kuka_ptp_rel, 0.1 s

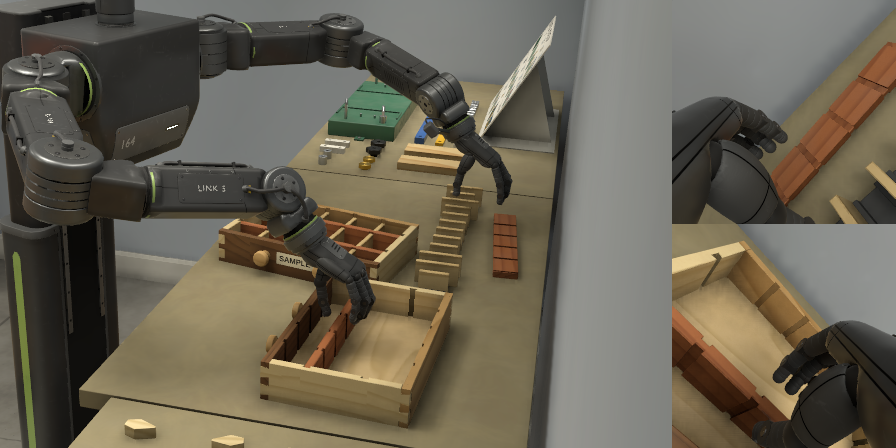R joints 82 44 -94 100 50 -55 51, 591 -138 65, 5 -3 -100, 95 30 4, 33, tips 13 16 104, 18 62 105, 3 61 105, -11 60 102, -23 61 92. L joints 90 67 -100 92 65 -51 45, 588 391 87, -1 -1 -100, -99 -17 1, 72, tips 13 3 104, 18 -81 106, 3 -81 105, -11 -82 102, -23 -81 89. Torso joints 722. Base. Camera 1194 -1267 720, -45 81 -38, 87 50 4

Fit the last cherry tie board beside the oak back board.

R: PTP_REL {A1 0.29, A2 0.03, A3 0.21, A4 0.01, A5 0.44, A6 -0.27, A7 -0.30}
R: GRIP(38.7)
L: PTP_REL {A1 -0.84, A2 -2.00, A3 -0.63, A4 -4.03, A5 0.09, A6 0.89, A7 0.98}
L: GRIP(71.7)
